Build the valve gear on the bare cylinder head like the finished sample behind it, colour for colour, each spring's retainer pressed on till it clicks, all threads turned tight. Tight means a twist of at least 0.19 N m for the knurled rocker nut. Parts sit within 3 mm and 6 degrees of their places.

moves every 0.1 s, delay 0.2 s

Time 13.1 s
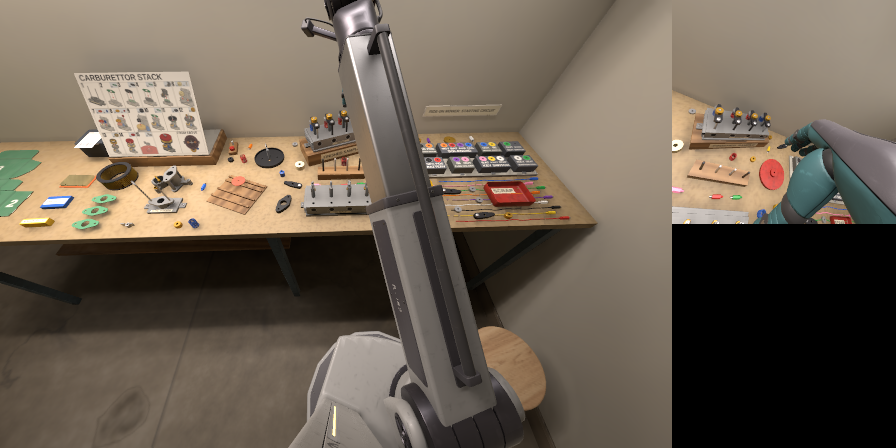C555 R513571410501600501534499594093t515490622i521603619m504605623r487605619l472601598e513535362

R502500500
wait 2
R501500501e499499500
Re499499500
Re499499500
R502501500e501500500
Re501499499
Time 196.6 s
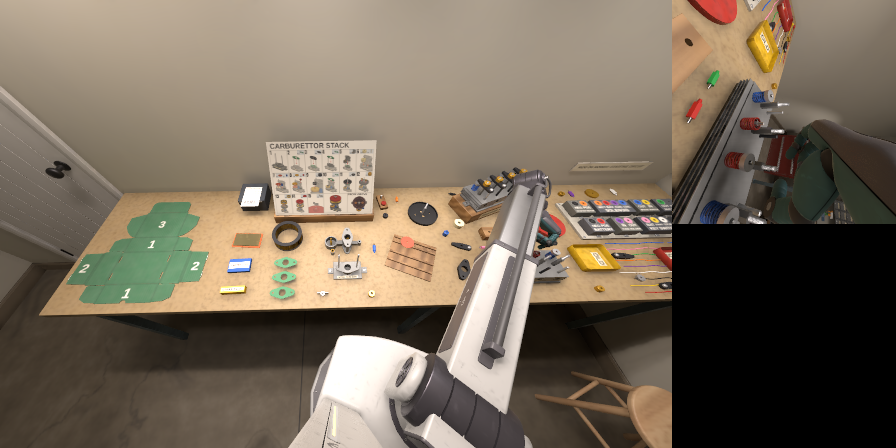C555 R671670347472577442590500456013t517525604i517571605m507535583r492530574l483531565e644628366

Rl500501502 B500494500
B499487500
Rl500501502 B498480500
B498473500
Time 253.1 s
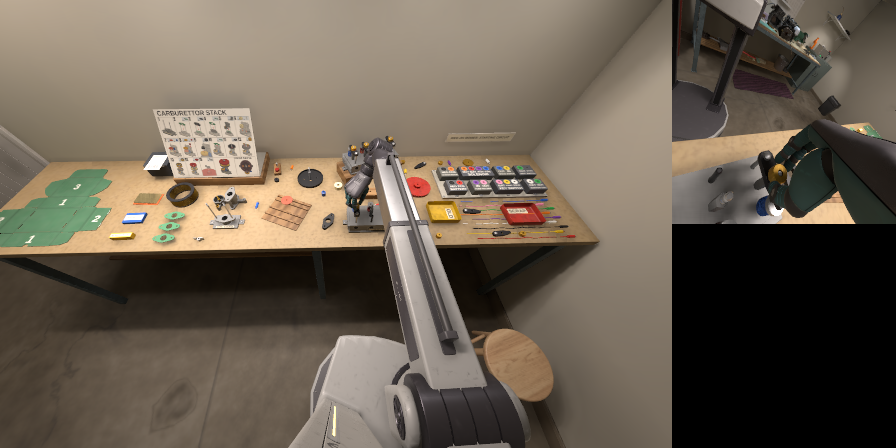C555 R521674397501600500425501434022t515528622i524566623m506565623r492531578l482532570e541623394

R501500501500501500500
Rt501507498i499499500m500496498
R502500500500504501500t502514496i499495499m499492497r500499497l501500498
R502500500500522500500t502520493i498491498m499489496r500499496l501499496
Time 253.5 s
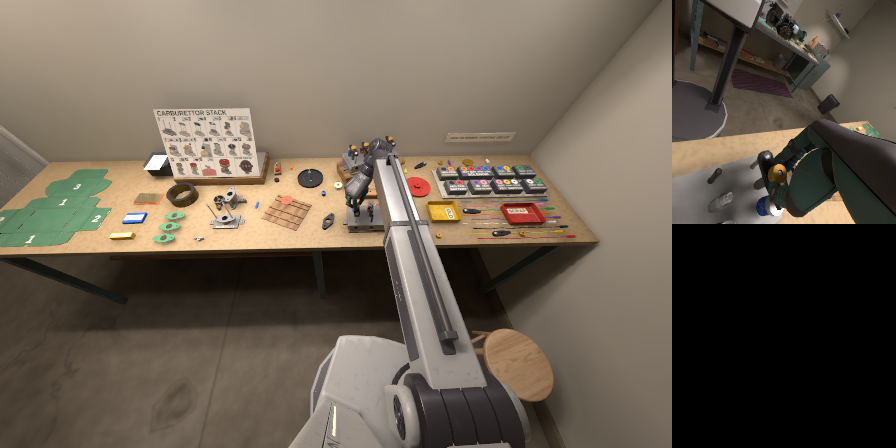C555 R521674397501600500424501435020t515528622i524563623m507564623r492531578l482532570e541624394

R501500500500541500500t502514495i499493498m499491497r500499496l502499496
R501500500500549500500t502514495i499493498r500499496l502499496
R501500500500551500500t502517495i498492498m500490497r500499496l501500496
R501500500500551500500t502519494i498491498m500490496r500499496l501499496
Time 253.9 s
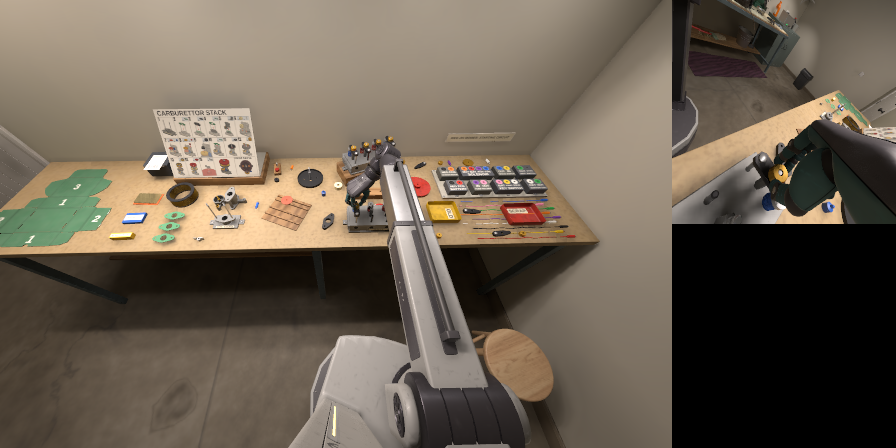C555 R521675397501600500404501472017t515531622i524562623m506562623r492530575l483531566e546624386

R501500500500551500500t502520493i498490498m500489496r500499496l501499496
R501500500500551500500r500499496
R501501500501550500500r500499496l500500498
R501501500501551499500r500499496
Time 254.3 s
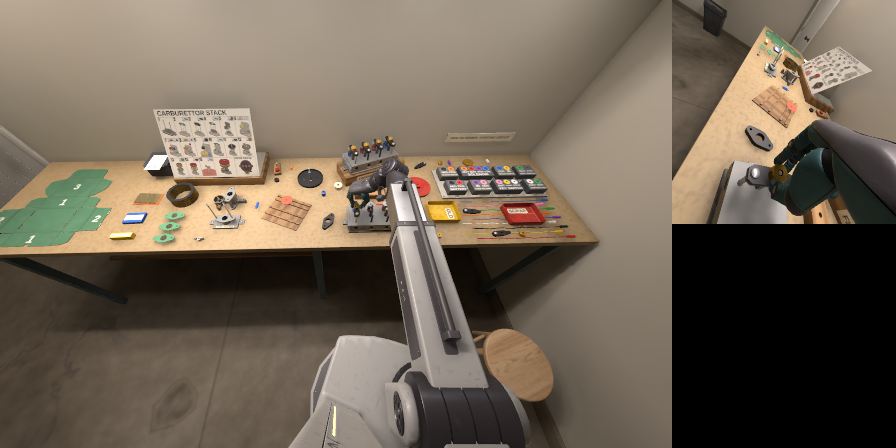C555 R521675398500600498412501547016t514531622i524562623m506562623r492529570l484530560e548623366

R501501500500551499500
R501501500500551499500m499489495r500500497l500501499
R501501499500551499500
R501501499500550499500
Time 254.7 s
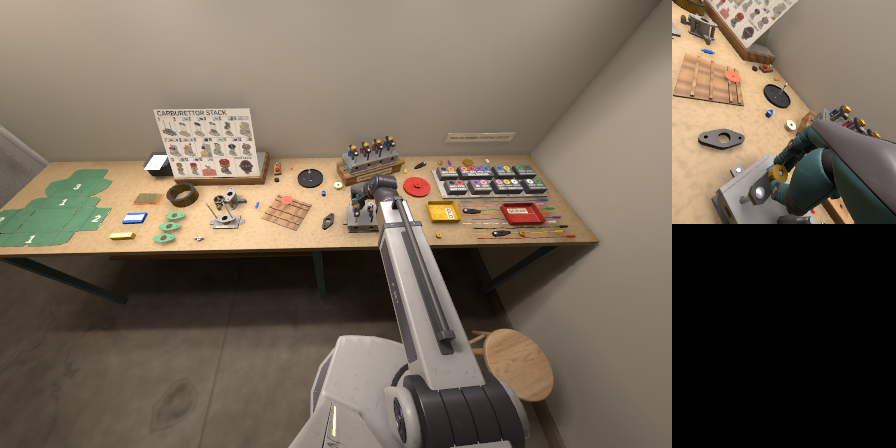C555 R521675398499600498470501595016t514531622i524562623m507562623r492528567l483530558e538623350

R501501500500551499500r500501498l500501500
R501501500500551498500
R501501500500551498500
R501501500499551498500t504520493r499500498l501500500
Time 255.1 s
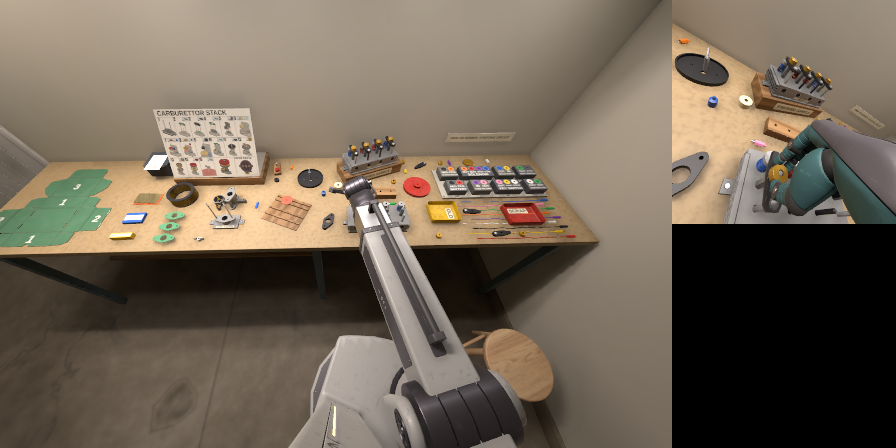C555 R521674398498600500544501590016t514531622i524562623m506562623r492528565l483531557e522623346

R501501500499551499500
R501501500499551499500
R501501500499551499500
R501501500498551499500
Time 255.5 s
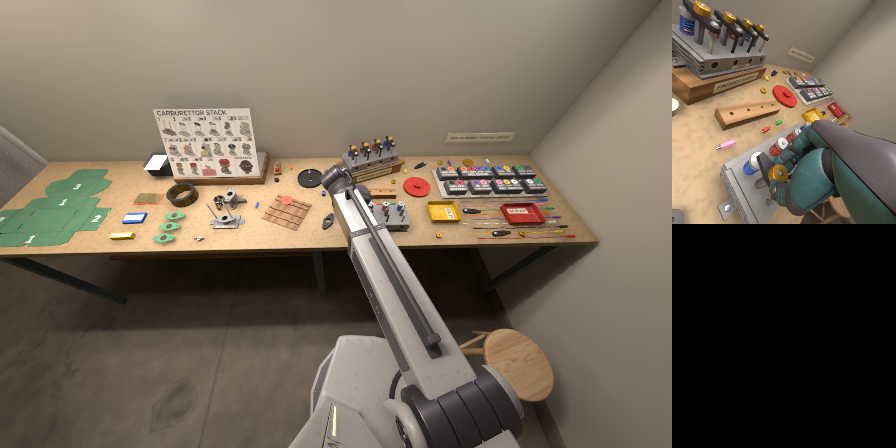C555 R521674398499600501594501533016t515530622i524562623m506562623r492528564l483531556e507623358

R501500500498548499500
R501500500499530499500
R501500500499511500500
hold
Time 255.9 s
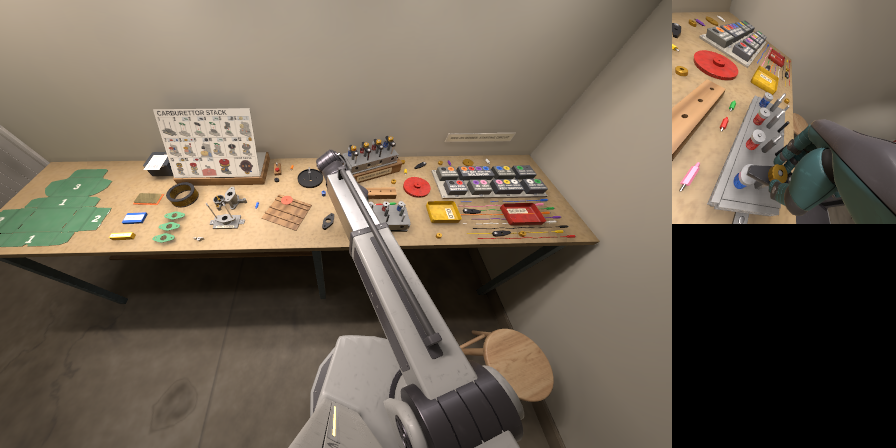C555 R522674397500600502593500464016t515530622i524562623m506562623r492528564l483531556e502624378

hold
Rt501511497i499496499m500495498r500500499
Rt499500500i500499500m500499500r501500500l499500500
R500499500t500499500i500501500m500501500r499500500l499500500
R500499500500496500500r499500500l501500500
R501499500500479500500t500500499i500501500m500501499l501500500
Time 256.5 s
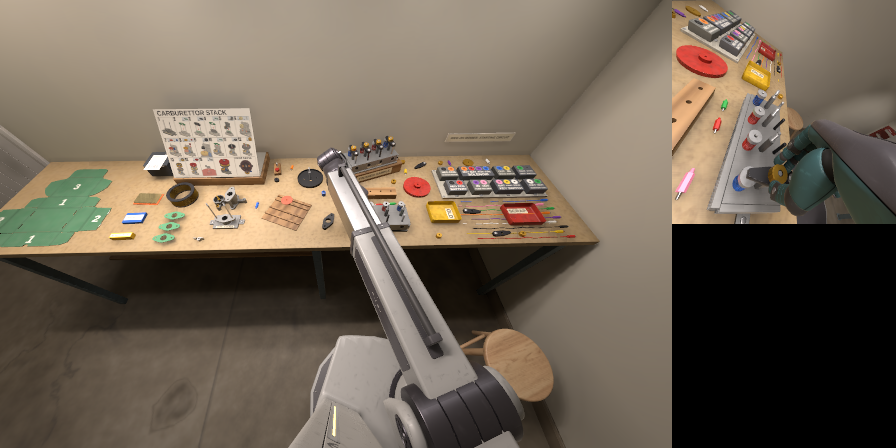C555 R522674397500600501592500460019t514529623i524562623m506562623r492528564l482531556e502624381

R501500500500460501500t500499500i500501500
R501500500500450501500t500495500i500505500m500505500l500500501
R501499501501448500500i499506499m500506500r500501505l500499505
R501499501501449500500t500498499r500501506l500500509
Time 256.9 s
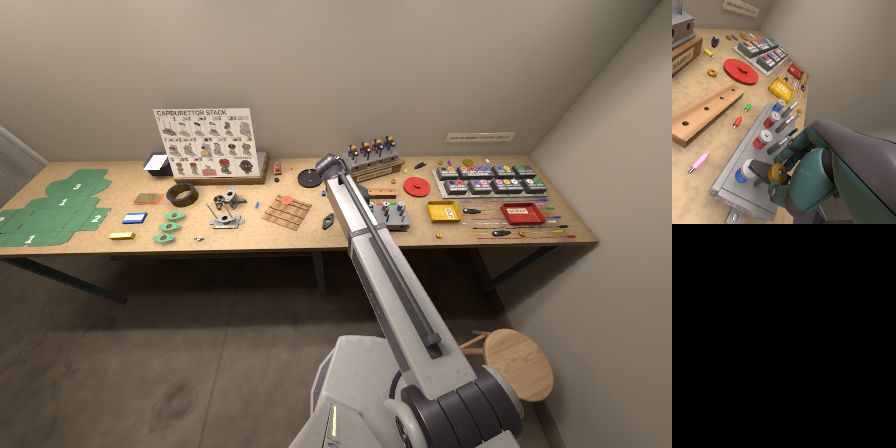C555 R521674397499600500600501500022t514528622i524565623m506565623r491528565l483531556e502623373

R501500500501449501500i500501500m500501500l500501510
R502500500501449501500t501502500r500502508l500501506
R502499500501449501500
R501499500501448501500r500501503l500501502
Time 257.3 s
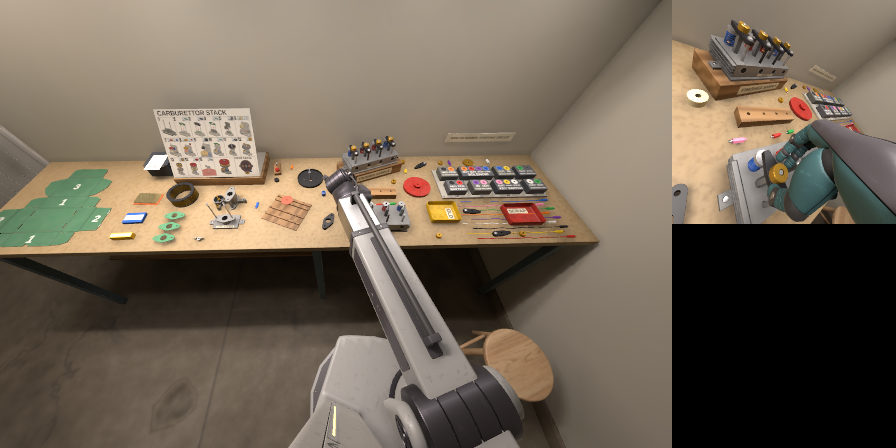C555 R521674397499600499571501570030t515525622i524570623m506570623r492530572l482531565e510623354

R502499500501449502500r500501502l500501504
R502499501501449502500l500501504
R502499501502449502500l500501502
R502499501501450502500l500500501
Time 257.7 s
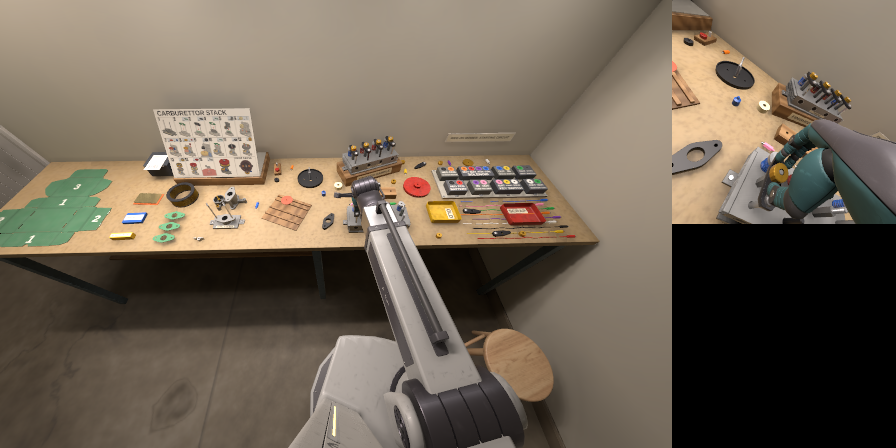C555 R521674397500600498501502600028t515526622i524569623m506569623r492531577l482532569e527623346

R502499501501449501500
R502499502501449502500
R501499502500448502500
R502499501500448501500
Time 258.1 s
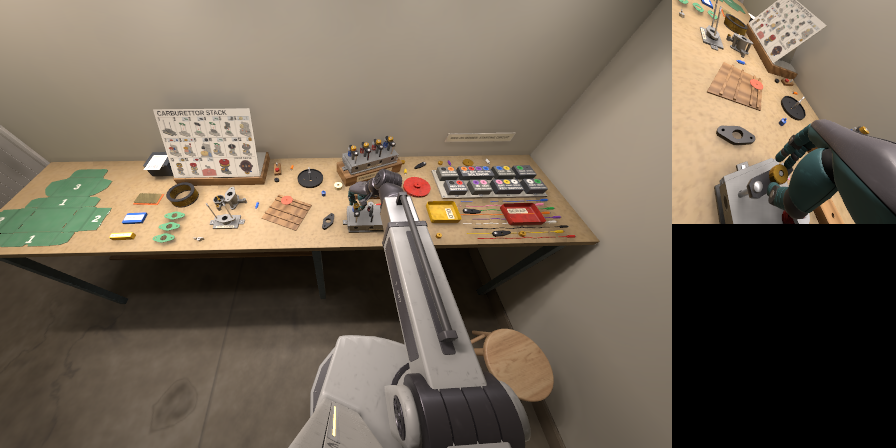C555 R521674397501600499431501573028t515526622i524569623m506569623r492532578l482532570e542623353

R502499501500449501500
R502499501499449501500
R502500501499449501500
R502500501499449501500
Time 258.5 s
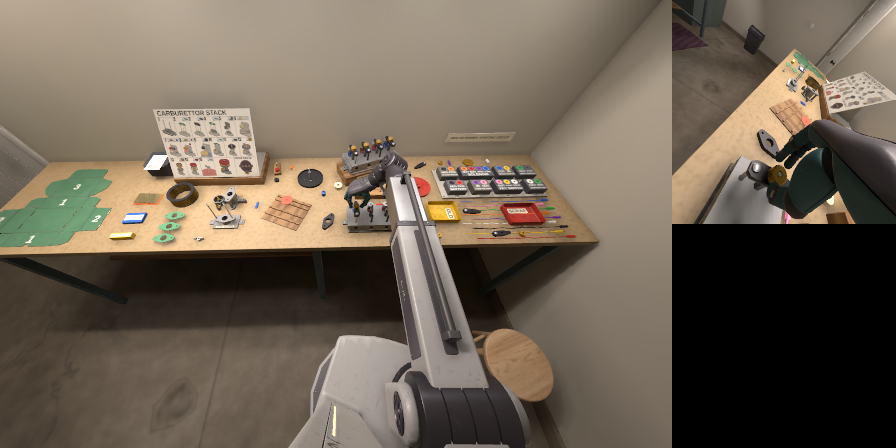C555 R521674397501600500400501503028t515526622i524569623m506569623r492532578l482532570e548623372

R501499501499452501500
R501499501499470500500
R501499500499489500500
hold
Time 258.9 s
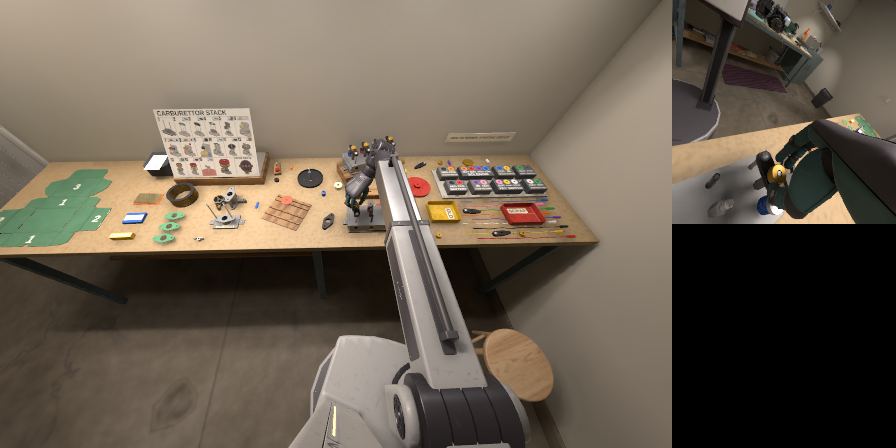C555 R521674397500600500422501437028t515526622i524569623m506569623r492532578l482532570e542623392

hold
R501501501500501500500t500502500i500498500m500499500
R502501501t500505500i500495500m500495500
R502501501500501500500t500505500i500495500
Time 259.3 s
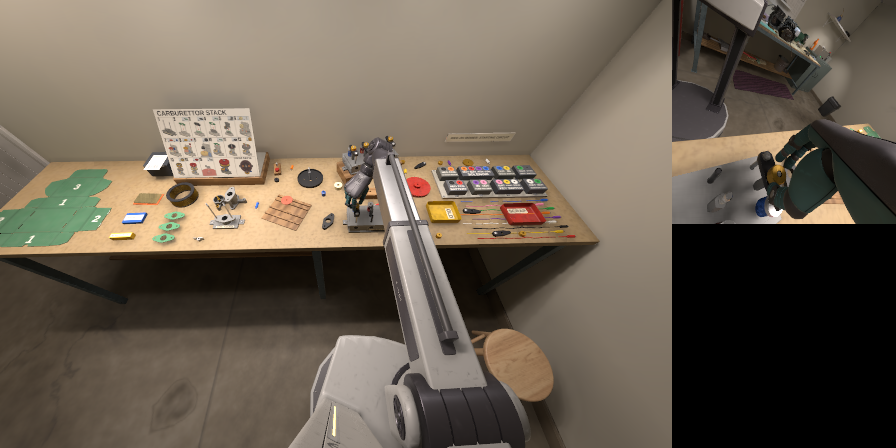C555 R521674397501600500425500434028t515526622i524569623m506569623r492532578l482532570e540623394

Rt500505500i500494499m500495500
R501501500500501500500t499500500i500494499m500495500
Rt500502499i500498500m500499500
R501500500500501500500t501510496i499496499m500497498r500499498l501500499
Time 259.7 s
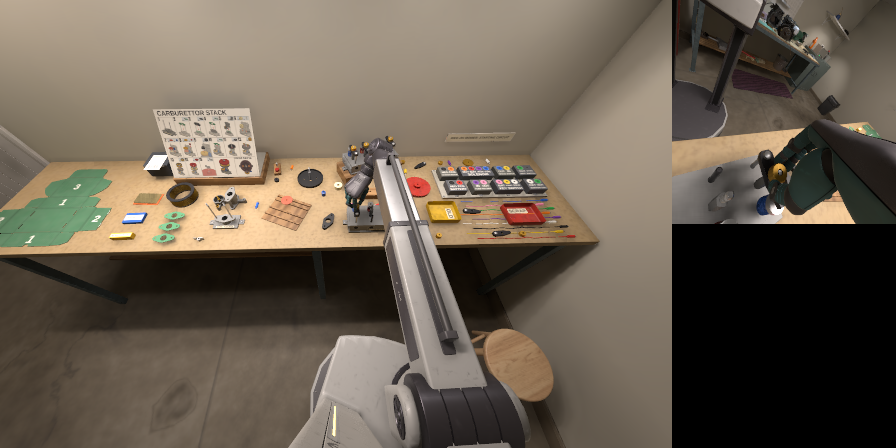C555 R521675398501600500424500435019t515530623i524564623m506564623r492532578l482532570e541624394

R502500501500504500500t502518494i498493499m500494497r500499496l501499496
R502500500500522500500t502521492i498490497m500491496l502499496
R501500500500541500500t502519493r500499496l502499496
R501500500500549500500i498489497r500499496l502500496
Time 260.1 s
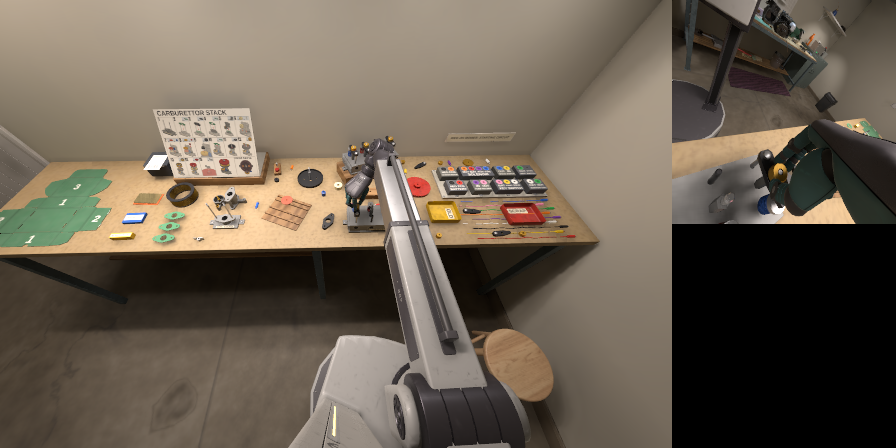C555 R521675398501600500419501441017t515532622i524564623m506563623r492531576l482531567e541624393

R501499500500550500500t503519493r500499496l501499496
R500500500500551500500r500499496l501499496
R500500500500551500500r500499496l500500496
R501500500501551500500r500499496
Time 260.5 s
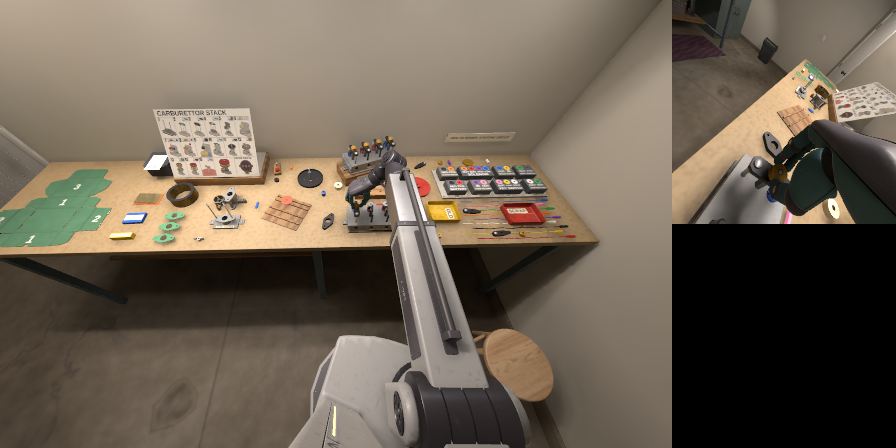C555 R521675398501600499400501500017t515532622i524563623m507563622r492530572l484531563e549624377

R501500500501550499500r500499496
R501500500500550499500r500500496l500501498
R501501500500551499500
R501501500501551499500
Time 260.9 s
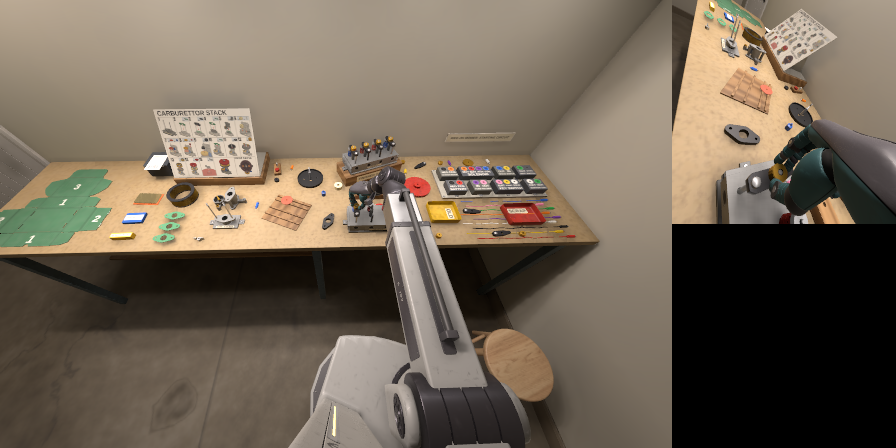C555 R522675398500600498436501577016t515531622i524563623m507563622r492528567l483531558e545624357

R501501500501551499500r500500497
R501501501500550499500
R501501501500551498500
R501501501500552498500
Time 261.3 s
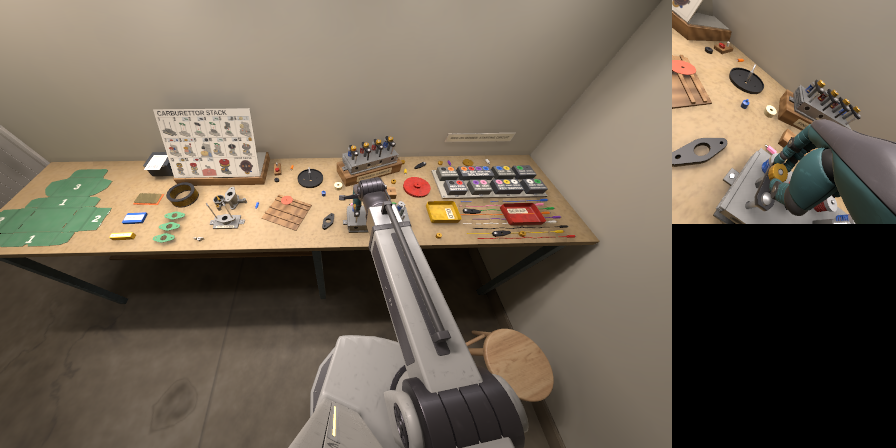C555 R522675397499600499498501600016t515531622i524563623m507563622r492529565l483531557e531623346

R501501501500552498500
R501501501499552499500
R502500501499550499500
R502500501499550498500
